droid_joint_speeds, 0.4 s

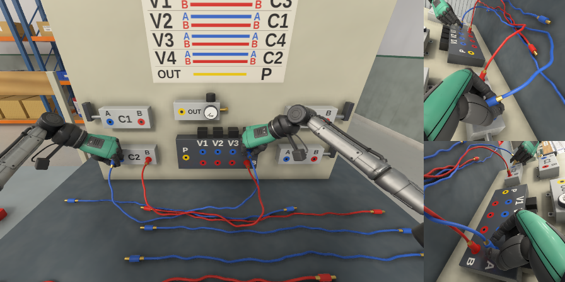R joints 75 33 -53 71 85 -63 -73, 672 -130 171, 53 -1 -85, 2 100 0, 1, tips 15 35 124, 16 57 126, 6 45 63, -10 43 56, -22 42 50. L joints 70 38 -33 47 88 -82 -106, 663 339 135, 49 -2 -87, 4 100 0, 0, tips 20 -40 123, 17 -49 125, 7 -45 63, -10 -43 55, -22 -42 51. Torso joints 268. Base. Head 0 22. Camera 138 0 501, 89 0 -46, 0 -100 0

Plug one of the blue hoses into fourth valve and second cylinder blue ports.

[0.03, -0.06, 0.00, -0.12, -0.01, 0.01, -0.08, 1.00, 0.000, 0.000, 0.000, 0.000, 0.000, 0.000, 0.000, 0.000, 0.000, 0.000, 0.000, 0.000, 0.000, 0.000, 0.000, 0.01, -0.01, 0.00, -0.02, 0.00, 0.00, -0.01, 1.00, 0.003, -0.003, -0.001, 0.000, 0.000, 0.000, 0.000, 0.000, 0.000, 0.000, 0.000, 0.000, 0.000, 0.000, 0.000, 0.000, 0.000, 0.000, 0.000, 0.00, 0.00]
